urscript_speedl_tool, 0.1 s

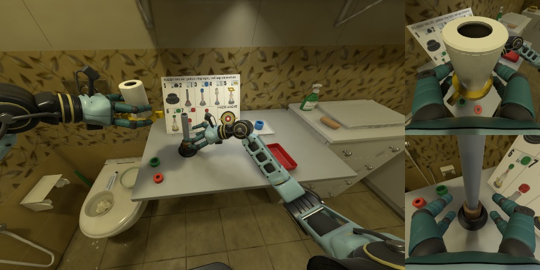R -42 402 444, -84 44 31, 34 0 94, 68, tips 19 -42 131, 19 42 131, -19 42 131, -19 -42 131. L -180 205 340, 63 42 66, 73 -1 -69, 43, tips 19 31 131, 19 -29 131, -19 -43 131, -19 44 131. Base. Head -11 41. Camera 1323, 0 66 75, 100 0 0

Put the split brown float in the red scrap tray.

speedl(in_tool([-0.019, -0.002, 0.081, 0.00, 0.00, 0.00]), a=5) # right
rq_move(99) # right
set_thumb([0.000, 0.000, 0.000]) # right
set_index([0.000, 0.000, 0.000]) # right
set_middle([0.000, 0.000, 0.000]) # right
set_ring([0.000, 0.000, 0.000]) # right
speedl(in_tool([0.000, 0.000, 0.000, 0.00, 0.00, 0.00]), a=5) # left
rq_move(189) # left
set_thumb([0.000, 0.000, 0.000]) # left
set_index([0.000, 0.000, 0.000]) # left
set_middle([0.000, 0.000, 0.000]) # left
set_ring([0.000, 0.000, 0.000]) # left
set_base([0.000, 0.000, 0.00])
set_head([0.00, 0.00])
